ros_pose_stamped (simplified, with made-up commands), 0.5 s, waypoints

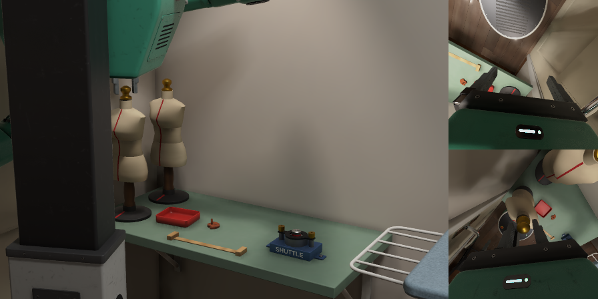R 540 102 359, -1 -1 -100, 53 -85 0, 40. L 297 135 198, 0 0 -100, 0 100 0, 110. Base. Camera -1189 -468 659, 95 16 -25, 17 -99 1
right_pose: {position: {x: 0.5403, y: 0.1016, z: 0.3588}, orientation: {x: 0.961, y: 0.275, z: -0.006, w: 0.003}}
right_gripper: {position: 0.0395}
left_pose: {position: {x: 0.2972, y: 0.1354, z: 0.1984}, orientation: {x: 0.000, y: -1.000, z: 0.000, w: 0.001}}
left_gripper: {position: 0.1100}
base: {forward: 0.0000, left: 0.0000, turn_left: 0.000}

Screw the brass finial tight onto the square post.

right_pose: {position: {x: 0.5406, y: 0.1014, z: 0.3587}, orientation: {x: 0.955, y: 0.298, z: -0.003, w: 0.001}}
right_gripper: {position: 0.0045}
left_pose: {position: {x: 0.2973, y: 0.1356, z: 0.1983}, orientation: {x: 0.000, y: -1.000, z: 0.000, w: 0.001}}
